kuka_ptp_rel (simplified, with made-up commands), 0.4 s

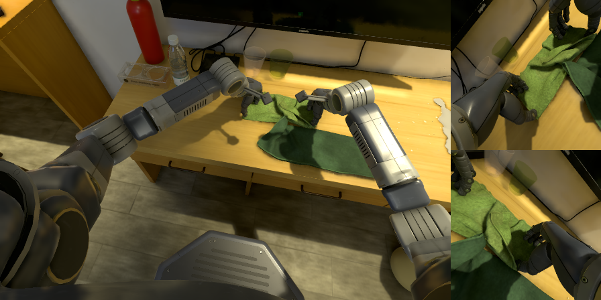R joints 33 45 -61 75 24 -64 24, 618 -173 515, 0 0 -100, 100 7 0, 51, tips 16 15 124, 21 80 125, 4 81 125, -13 81 122, -28 83 109. L joints 19 54 -70 69 37 -57 22, 611 33 518, 0 -1 -100, -92 40 -1, 51, tips 17 -15 124, 21 -81 126, 4 -81 125, -13 -81 122, -28 -83 109. Torso joints 260. Camera 97 13 1105, 49 10 -86, 20 -98 0

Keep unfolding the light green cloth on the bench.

R: PTP_REL {A1 0.33, A2 -0.17, A3 -0.07, A4 0.49, A5 -0.05, A6 -0.25, A7 -0.05}
R: GRIP(53.4)
R: SET_thumb({thumb_x 0.1, thumb_y -1.4, thumb_z 0.7})
R: SET_middle({middle_x 0.4, middle_y -0.5, middle_z 0.9})
L: PTP_REL {A1 2.73, A2 0.28, A3 -1.57, A4 1.29, A5 2.44, A6 0.70, A7 -3.01}
L: GRIP(53.7)
L: SET_thumb({thumb_x -1.5, thumb_y 0.5, thumb_z -0.1})
L: SET_index({index_x 0.2, index_y 0.9, index_z -1.0})
L: SET_middle({middle_x 0.1, middle_y 0.7, middle_z 1.0})
